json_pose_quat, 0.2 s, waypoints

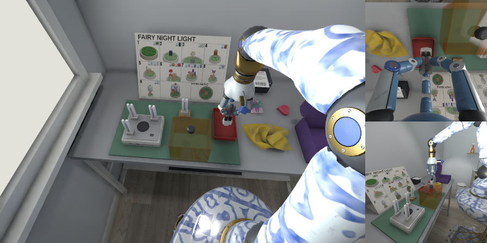R 426 160 205, 1 0 -100, 22 97 0, 12, tips 0 -18 145, 15 9 146, -7 4 146. Camera 7 177 699, 52 20 -83, 36 -93 0
{"arm": {"position": [0.426, 0.160, 0.205], "rotation": [0.004, 0.113, 0.994, 0.001], "gripper": 0.012, "thumb": [0.000, -0.018, 0.145], "index": [0.015, 0.009, 0.146], "middle": [-0.007, 0.004, 0.146]}}

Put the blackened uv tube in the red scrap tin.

{"arm": {"position": [0.431, 0.148, 0.164], "rotation": [0.006, 0.114, 0.994, -0.001], "gripper": 0.000, "thumb": [0.000, -0.004, 0.138], "index": [-0.004, -0.001, 0.134], "middle": [0.012, -0.006, 0.133]}}
